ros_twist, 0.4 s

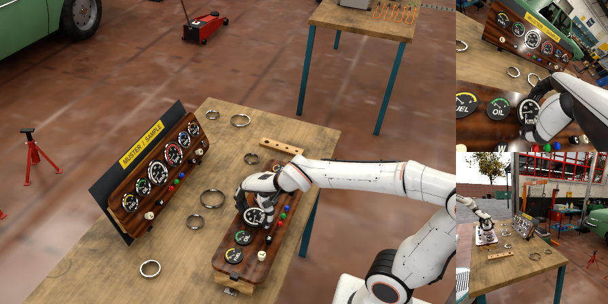R 489 -92 84, 0 0 -100, 91 -41 0, 75, tips 20 17 177, 34 113 178, 9 115 178, -14 61 80, -31 59 72. Base. Camera 210 843 1114, 29 -72 -62, -92 -40 3

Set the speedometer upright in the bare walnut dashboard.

twist: {linear: {x: 0.000, y: 0.001, z: -0.012}, angular: {x: 0.00, y: 0.00, z: 0.00}}
gripper: {position: 0.061}
thumb: {thumb_x: -0.005, thumb_y: -0.045, thumb_z: 0.013}
index: {index_x: 0.003, index_y: 0.025, index_z: 0.005}
middle: {middle_x: 0.001, middle_y: 0.023, middle_z: 0.006}
ring: {ring_x: 0.000, ring_y: 0.000, ring_z: 0.000}
little: {little_x: 0.000, little_y: 0.000, little_z: 0.000}
cmd_vel: {linear: {x: 0.000, y: 0.000}, angular: {z: 0.000}}
